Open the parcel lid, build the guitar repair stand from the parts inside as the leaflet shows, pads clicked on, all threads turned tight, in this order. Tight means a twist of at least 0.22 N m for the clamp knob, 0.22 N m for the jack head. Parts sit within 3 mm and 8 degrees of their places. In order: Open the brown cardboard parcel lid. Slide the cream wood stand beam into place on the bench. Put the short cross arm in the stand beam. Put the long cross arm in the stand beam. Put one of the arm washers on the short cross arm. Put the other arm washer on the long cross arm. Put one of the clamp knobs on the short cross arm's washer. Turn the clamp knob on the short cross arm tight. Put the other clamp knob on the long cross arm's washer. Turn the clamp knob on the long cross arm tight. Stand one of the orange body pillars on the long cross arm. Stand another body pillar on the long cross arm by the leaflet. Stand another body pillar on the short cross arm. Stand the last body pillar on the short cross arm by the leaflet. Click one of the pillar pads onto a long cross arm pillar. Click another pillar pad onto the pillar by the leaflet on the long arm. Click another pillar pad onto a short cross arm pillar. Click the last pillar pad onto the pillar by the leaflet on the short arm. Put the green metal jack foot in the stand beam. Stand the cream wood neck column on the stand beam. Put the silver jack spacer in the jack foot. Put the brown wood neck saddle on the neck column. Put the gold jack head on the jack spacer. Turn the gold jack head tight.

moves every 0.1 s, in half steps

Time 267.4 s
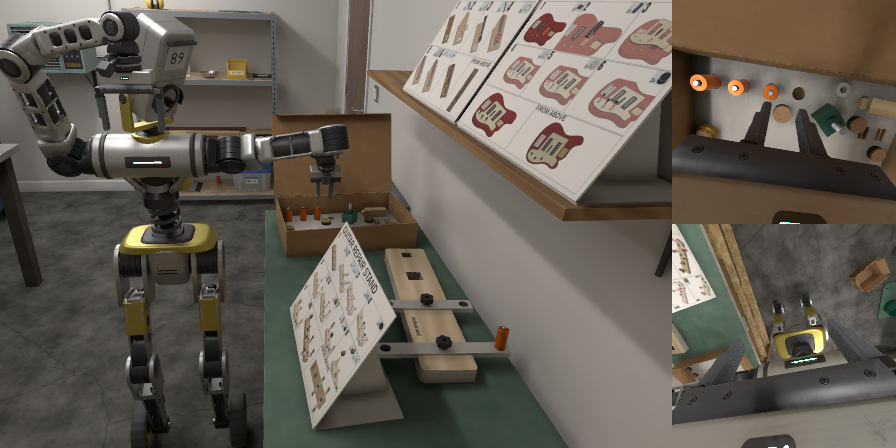C525 R387571521500600500401500486110e319536539 L494668667497597522599499517034e502590586

L456504524496484500500
L477502512498492501500
L493502504
hold
hold
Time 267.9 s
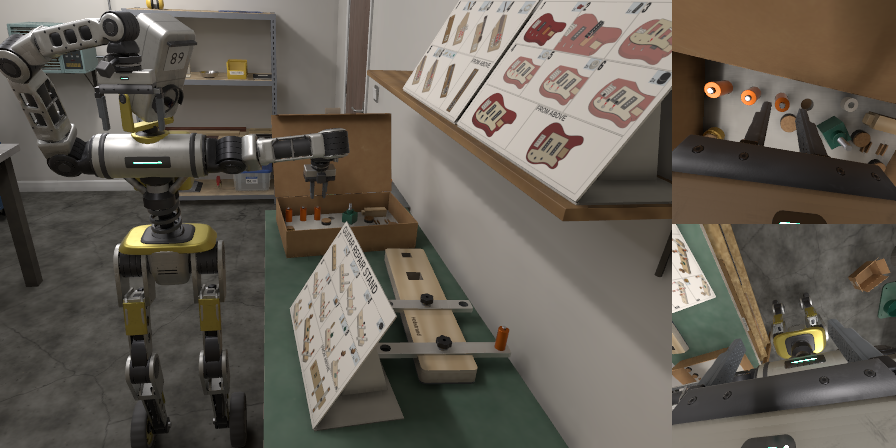C525 R387571521500600500401500486110e319536539 L489668669495598521598500522034e502594589

L500528500
L499554498
L499564498
L502558499
L500546500
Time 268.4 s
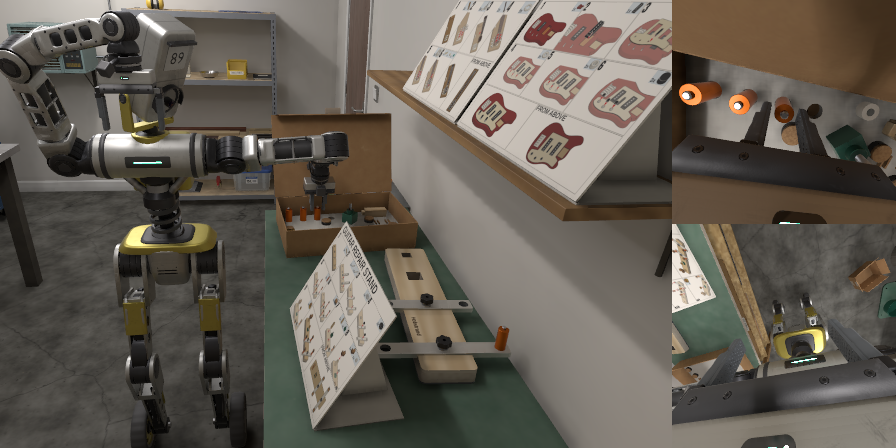C525 R387571521500600500401500486110e319536539 L489682669495598520598500522034e502597593

L500530500
L500514500
L500504500
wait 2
L500500500500500500466
hold
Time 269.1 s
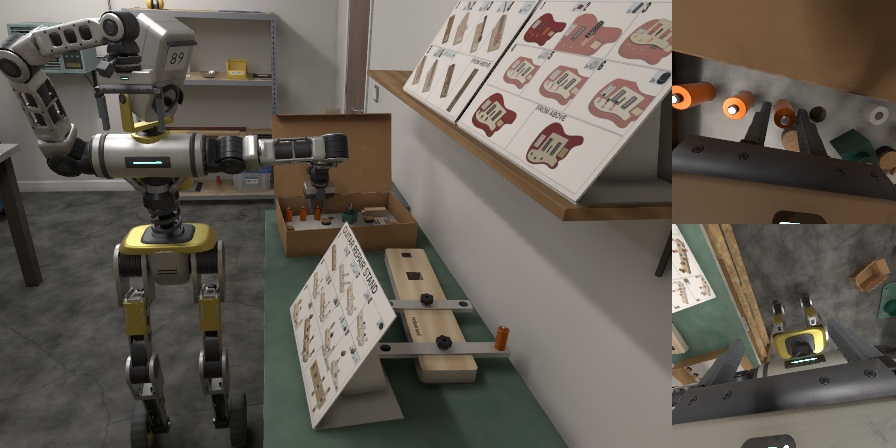C525 R387571521500600500401500486110e319536539 L489685669495598521598500522034e502599594

hold
hold
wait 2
L500474500
L502448499
L504422498
